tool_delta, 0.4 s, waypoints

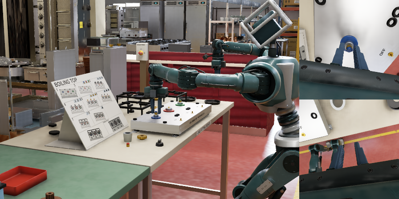R 402 353 2526, 1 100 1, 40 -1 92, 27. L 33 451 2099, 0 100 0, 93 0 -36, 23. Base. Camera 1362, 0 18 98, 100 0 0

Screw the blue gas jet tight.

R500500500 L500500500500500398500 B500500500
